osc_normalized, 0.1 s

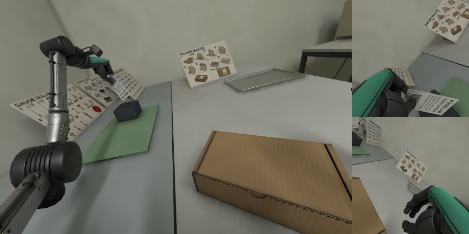R 572 -115 903, 36 22 -91, 78 46 42, 11, tips 15 34 124, 23 60 125, 6 60 126, -10 40 66, -21 39 59. L 706 594 968, 31 24 -92, -90 -23 -36, 0, tips 15 -44 122, 17 -52 124, 6 -45 63, -10 -43 56, -22 -41 51. Base. Head 29 2. Camera 306 45 1032, 74 49 -46, 43 -87 -24

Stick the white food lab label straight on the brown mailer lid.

[0.000, 0.000, 0.000, 0.000, 0.000, 0.000, 0.78, 0.000, 0.000, 0.000, 0.000, 0.000, 0.000, 0.000, 0.000, 0.000, 0.000, 0.000, 0.000, 0.000, 0.000, 0.000, -0.056, -0.097, -0.021, -0.004, -0.006, -0.067, 0.99, 0.010, 0.005, 0.003, 0.000, 0.000, 0.000, 0.000, 0.000, 0.000, 0.000, 0.000, 0.000, 0.000, 0.000, 0.000, 0.000, 0.000, 0.000, 0.000, 0.000]
